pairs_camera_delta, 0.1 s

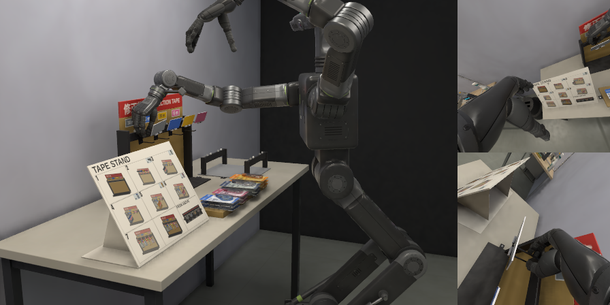R -313 -73 1814, -14 95 28, -54 16 -83, 11, tips 15 33 124, 23 59 126, 6 58 125, -10 40 66, -21 39 60. L -45 -289 1343, 1 98 20, 100 0 -4, 96, tips 15 12 123, 21 -106 124, 4 -106 125, -13 -107 122, -28 -104 102. Base. Camera 542, -1 -98 -19

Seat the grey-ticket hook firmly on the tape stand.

R: position x=+0 y=+0 z=+0 grip=-9 thumb thumb_x=+0 thumb_y=+5 thumb_z=+0 index index_x=+0 index_y=-6 index_z=+0 middle middle_x=+0 middle_y=-5 middle_z=+0 ring ring_x=+0 ring_y=+0 ring_z=+0 little little_x=+0 little_y=+0 little_z=+0 | L: position x=+0 y=+0 z=+0 rotation rx=+0.0 ry=+0.0 rz=+0.1 | base forward=+0 left=+0 turn_left=+0.0
